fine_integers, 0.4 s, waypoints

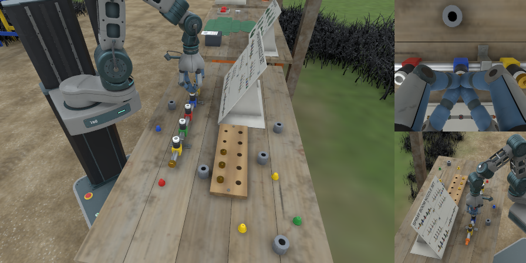R 251 391 104, 0 0 -100, 4 100 0, 4, tips 0 -11 153, 12 0 154, 0 12 154, -11 0 154. Base. Camera 943 -108 588, -61 46 -65, 61 79 -2
25118,39070,10356,701,31386,17,433,0,-1142,15349,1229,0,15425,0,1191,15443,-1090,0,15437,0,0,0

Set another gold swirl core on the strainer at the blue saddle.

25118,39027,10280,705,31392,-14,2018,0,-2296,15703,2231,0,15623,0,2239,15643,-2193,0,15636,2,0,-1
